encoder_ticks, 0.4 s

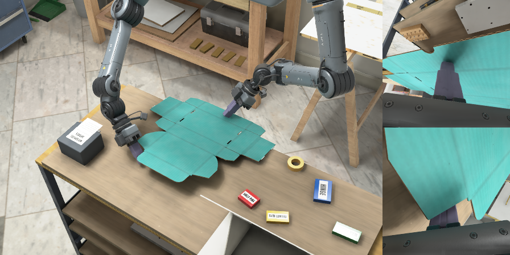R joints 44 25 -72 48 -37 19 102, 564 -106 41, 22 71 -66, -1 68 73, 0. L joints 23 29 -122 102 54 -44 35, 190 13 26, 53 -40 -75, 60 80 0, 0. Torso joints 664. Base. Camera 1332 778 1380, -53 -45 -72, -59 80 -6
2544,2330,1229,2589,1631,2261,3207,0,2312,2378,656,3214,2667,1547,2445,0,664,0,0,2048

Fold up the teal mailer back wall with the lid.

2545,2298,1229,2519,1633,2340,3193,0,2324,2381,650,3249,2691,1523,2420,0,663,0,0,2048
